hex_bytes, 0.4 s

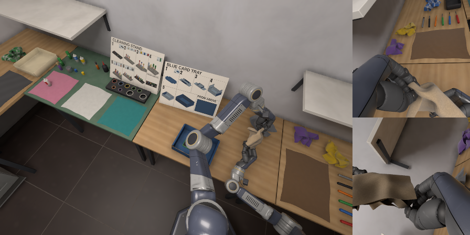R 417 805 322, -14 -39 91, 99 0 15, 0, tips 16 47 122, 21 57 126, 5 49 123, -12 49 122, -27 51 109. L 437 690 348, 1 95 -32, -100 -1 -8, 0, tips 14 -45 122, 23 -57 127, 5 -51 123, -13 -49 122, -27 -50 109. Base. Camera 1004, 4 86 50, 100 -5 0

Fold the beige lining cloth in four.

8E5919705ADC8B2959FFF8008008008008008008008008008008008008008008007CF843810800800800FFF800800800800800800800800800800800800800800800800800800
